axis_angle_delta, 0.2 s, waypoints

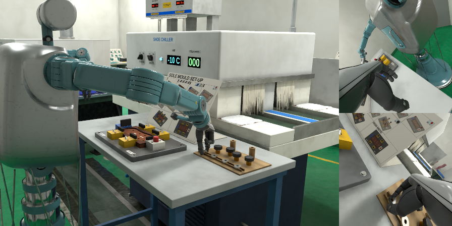R 538 -372 22, 0 0 -100, 94 34 0, 10, tips 15 30 125, 15 66 126, 6 44 74. L 315 321 153, 0 0 -100, 18 98 0, 64, tips 15 -7 124, 21 -87 126, 4 -86 125. Base. Camera -230 -1279 442, 54 81 -23, 83 -55 1

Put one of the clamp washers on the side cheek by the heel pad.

right position: 0.0 0.0 0.0; rotation: -0.19 0.94 0.27 0.5; gripper: 0.0; thumb: 0.0 0.2 0.0; index: 0.0 -0.5 0.0; middle: 0.0 -0.1 0.0
left position: 0.0 0.0 0.0; gripper: 6.5; thumb: 0.0 0.0 0.0; index: 0.0 0.0 0.0; middle: 0.0 0.0 0.0
base: 0.0 0.0 0.0
